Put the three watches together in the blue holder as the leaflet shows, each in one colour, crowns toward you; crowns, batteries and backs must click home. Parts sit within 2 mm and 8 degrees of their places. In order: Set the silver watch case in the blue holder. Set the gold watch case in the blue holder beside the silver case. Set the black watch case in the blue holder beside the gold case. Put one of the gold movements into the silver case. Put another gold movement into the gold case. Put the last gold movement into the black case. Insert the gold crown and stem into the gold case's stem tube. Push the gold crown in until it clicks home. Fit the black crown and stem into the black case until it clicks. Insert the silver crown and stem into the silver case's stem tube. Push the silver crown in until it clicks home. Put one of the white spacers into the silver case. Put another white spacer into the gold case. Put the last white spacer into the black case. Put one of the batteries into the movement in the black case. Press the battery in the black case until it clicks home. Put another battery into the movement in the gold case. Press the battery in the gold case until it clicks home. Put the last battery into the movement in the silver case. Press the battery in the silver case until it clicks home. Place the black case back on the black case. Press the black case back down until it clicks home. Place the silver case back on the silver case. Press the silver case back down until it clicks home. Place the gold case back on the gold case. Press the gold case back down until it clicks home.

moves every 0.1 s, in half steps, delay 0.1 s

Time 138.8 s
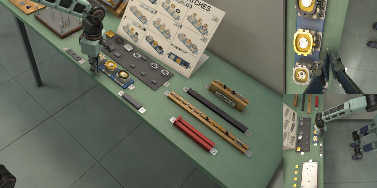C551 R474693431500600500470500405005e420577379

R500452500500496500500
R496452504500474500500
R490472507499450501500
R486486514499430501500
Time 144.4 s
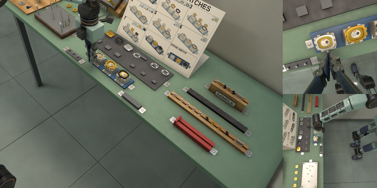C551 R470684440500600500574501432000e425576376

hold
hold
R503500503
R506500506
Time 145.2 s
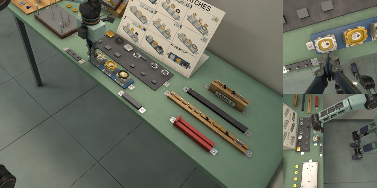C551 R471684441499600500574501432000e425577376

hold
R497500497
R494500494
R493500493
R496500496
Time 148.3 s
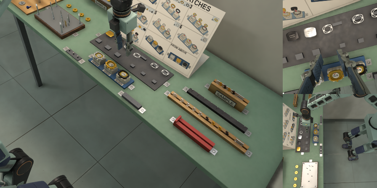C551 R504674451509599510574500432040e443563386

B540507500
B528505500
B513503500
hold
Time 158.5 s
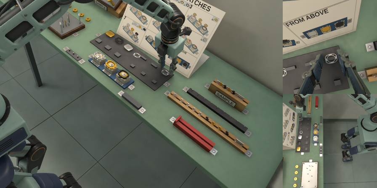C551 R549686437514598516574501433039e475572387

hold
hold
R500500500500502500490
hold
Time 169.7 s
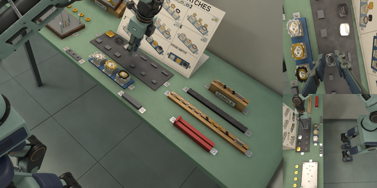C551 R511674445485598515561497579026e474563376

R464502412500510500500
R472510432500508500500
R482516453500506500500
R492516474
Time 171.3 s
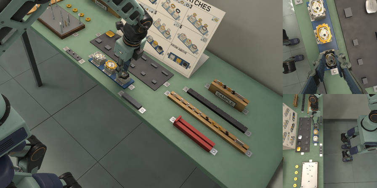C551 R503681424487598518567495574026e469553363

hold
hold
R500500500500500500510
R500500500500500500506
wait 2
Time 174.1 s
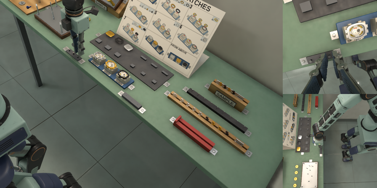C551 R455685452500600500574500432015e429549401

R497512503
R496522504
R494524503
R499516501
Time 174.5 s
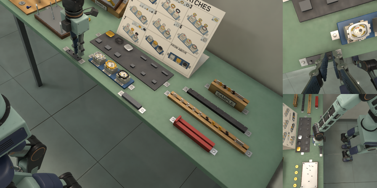C551 R455687452500600500574500432015e430550402

R500508500
hold
R500500500500500500492
hold
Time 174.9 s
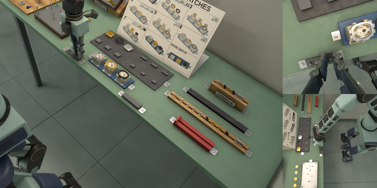C551 R455690453500600500574500432015e430551403

hold
hold
hold
hold
R500486500
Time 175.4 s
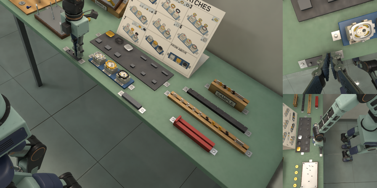C551 R455690453500600500574500432006e430551403

R503472497
R511460492
R527454485
R550456473
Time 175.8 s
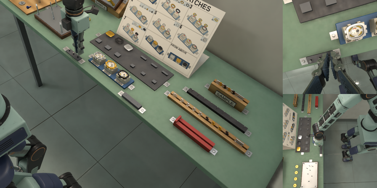C551 R456683451500600500574500432006e429548400

R567464462501500499500
R575474457
R579482455
R584488454501502499500
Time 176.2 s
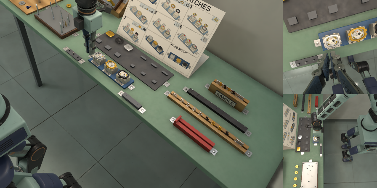C551 R471676443501600501574500432006e433544393

R582492455
R579496455
R582502452
R582508452501500499500
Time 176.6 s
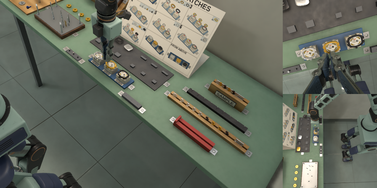C551 R489674433501600502573501432006e441544388

R577514455
R560518466500500497500
R540522478500500497500
R518518490
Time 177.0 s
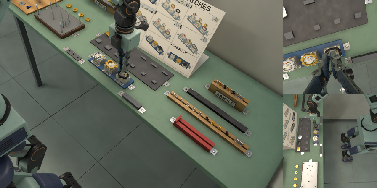C551 R504678425502600503573501432006e450547385

R507512496
R501506499
R500502500
hold
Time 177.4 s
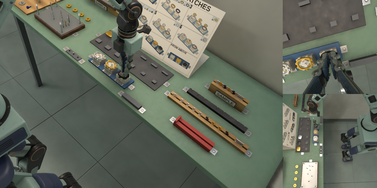C551 R506680424503600503573500432006e452549385

hold
R500504500500498500500
R501508499
R503508500
R501506501
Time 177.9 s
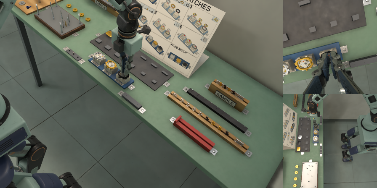C551 R506681424503600503574500433006e453549385

hold
hold
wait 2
R499500499
hold
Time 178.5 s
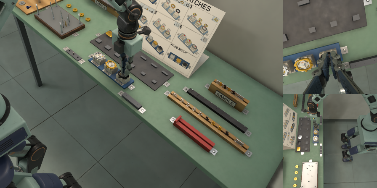C551 R506681424503600503574500433006e453550386

hold
hold
hold
R501500501
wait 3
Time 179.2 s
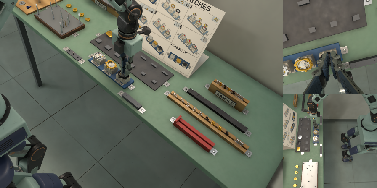C551 R506681424503600503574500433006e453550386

R500500500501500501507
hold
hold
hold
hold
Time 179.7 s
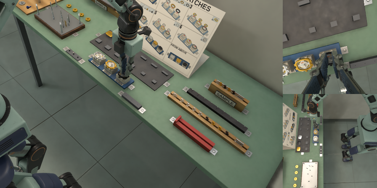C551 R506681424502600504574501433013e454550385

R500496500
R499494501506500494487
R499494501516500485500
R499496501523500478500
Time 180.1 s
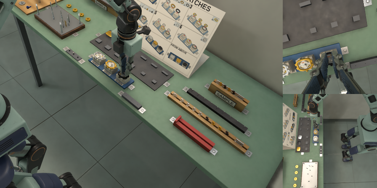C551 R506681424505600507574501433010e453549384

R497496503527500476500
R499496504521500482500
hold
hold
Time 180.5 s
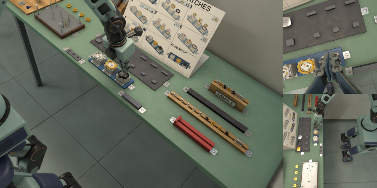C551 R506680425520595523574501433000e450544377

hold
R497504497
R496508496
R496508496
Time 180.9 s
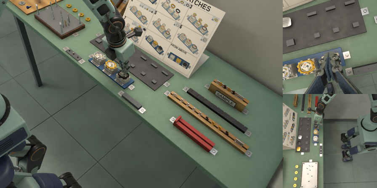C551 R505681425519595523574501433000e451543376

R499506499
R500508500
R501508501
R500506500
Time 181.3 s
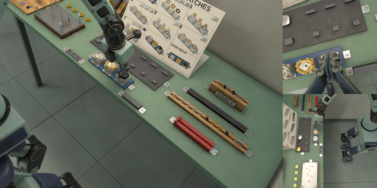C551 R505682424519595523574501433000e452544376

R500504500
hold
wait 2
R500498500
R500492500
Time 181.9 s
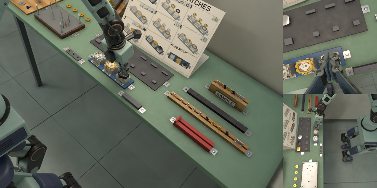C551 R505682424519595523574501433000e452544376

R501488501
R503488503
R503494503
hold
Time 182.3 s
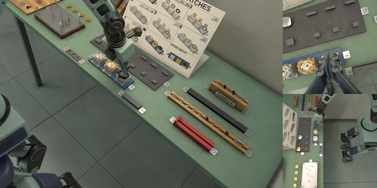C551 R505680425519595523574501433000e451543376

hold
R500506500496500504500
R499510499493500507500
R499508499494500506500
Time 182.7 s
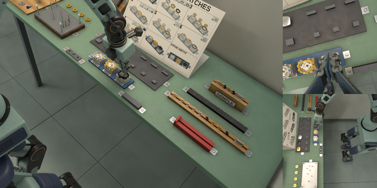C551 R505681425517596521574501433000e451544377

R500504500
R500508500
R500510500
R500508500
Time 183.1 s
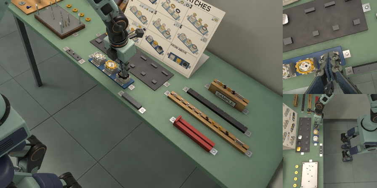C551 R505682425516597519574501433000e452545378

R500508500
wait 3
R500508500
hold
hold
R500494500
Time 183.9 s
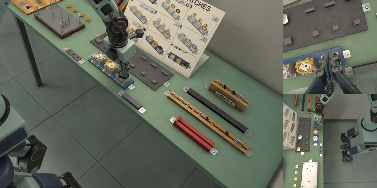C551 R505682425516597519574501433000e452545379

R496480501499500501510
R480466511497500503514
R462464524496500504500
R439474538493500504500
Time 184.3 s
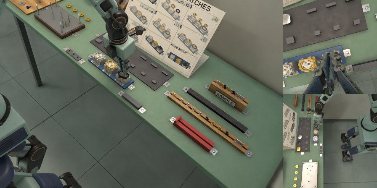C551 R503679425515597518574501433009e449543378

R422484549491500506500
R413492552491500508500
R416498549493500507500
R418502550493500507500
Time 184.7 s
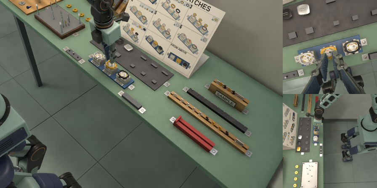C551 R488674435511599513574501433014e438541384

R415506553493500507500
R416512552493500507500
R415516550493500507500
R415520550493500507500
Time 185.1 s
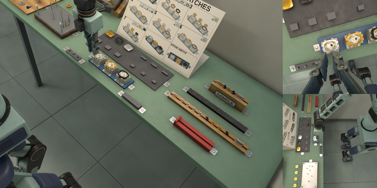C551 R467676447505600507574500432014e429543393

R421526548493500507500
R440530536494500506500
R462530524497500506500
R479524513499500504500
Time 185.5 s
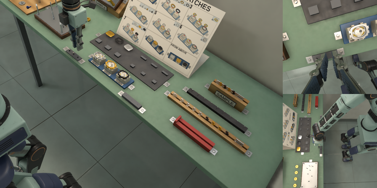C551 R452682456501600501574500432014e426548402

R491516506
R497508500
hold
hold
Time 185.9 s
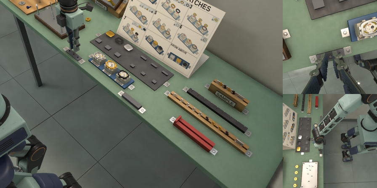C551 R450685457500600501574500432014e426550403

hold
R499512501
R497522500
R497522500
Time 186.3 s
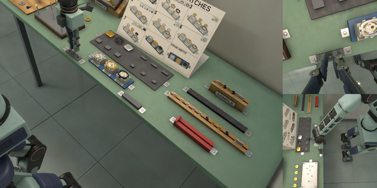C551 R450686457500600501574501432014e426550403

R499516499
R500508500
hold
hold
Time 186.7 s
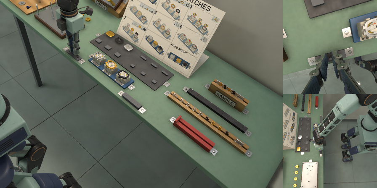C551 R449689457500600501574501432014e427552405

R500500500500500500493
hold
hold
hold
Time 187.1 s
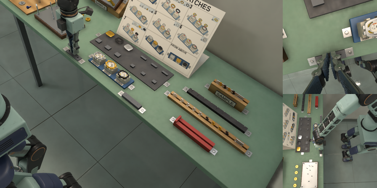C551 R449689457500600501574501432006e427552405

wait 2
R500486500
R501472499
R511458494
R526454486
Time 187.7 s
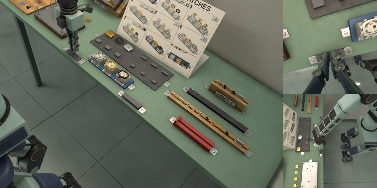C551 R450684457500600501574501432006e426549402

R551456475501500499500e507476468
R570464465
R578474462501500499500
R581482459
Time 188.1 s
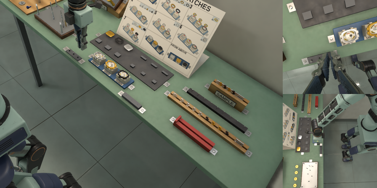C551 R462677451501600502574501432006e428545397

R579492458501500499500
R584498459
R584504459501500499500
R577510461
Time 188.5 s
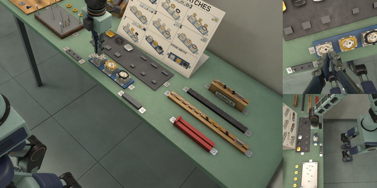C551 R480675442501600503574501432006e436545392

R561516468501500496500
R541520479
R518516490
R509512497
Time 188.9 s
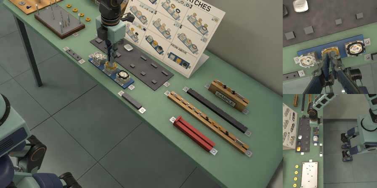C551 R492679436503600504574501432006e444547390

R503506500
R500502500500500500500
hold
hold
R501504501
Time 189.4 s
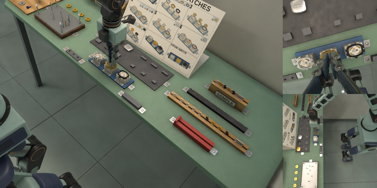C551 R492680436503600504574501432006e445548391

R503510500501500499500
R503510500
R500508500
hold
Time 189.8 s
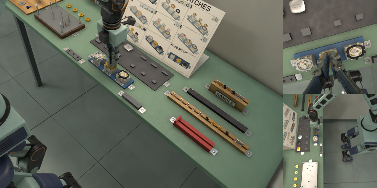C551 R492681436504600505574501432006e445548391

hold
hold
R499500499
R500500497
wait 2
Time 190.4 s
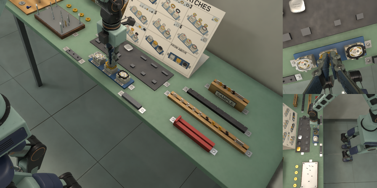C551 R492682436504600505574501432006e445548391

hold
R500500500500500500507
hold
hold
hold
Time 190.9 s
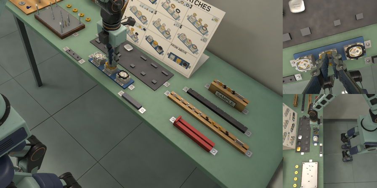C551 R492682436504600505574501432013e445548391

R500498500
R500496500
R499494501506500494487
R499496504516500485500
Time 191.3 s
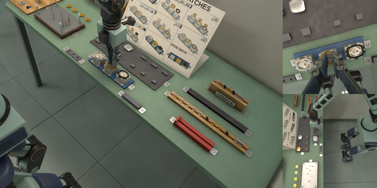C551 R492681436504600506574501432013e445548391

R499496504521500479500
R500494506526500478500
R501494504520500483500
R500496503509500492500
